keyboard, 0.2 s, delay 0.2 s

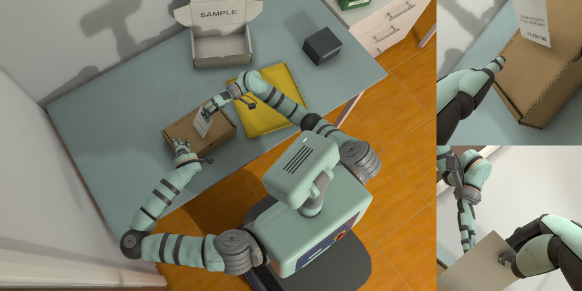R -71 1295 589, -65 61 -44, -51 -79 -34, 0, tips 14 41 101, 19 47 104, 5 48 104. L -151 1369 447, 5 100 -5, 47 -7 -88, 24, tips 47 -87 63, 22 -118 85, 3 -129 85. Base. Camera 2256, -2 94 34, 100 2 0

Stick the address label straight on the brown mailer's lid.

L> d1 s1 x1
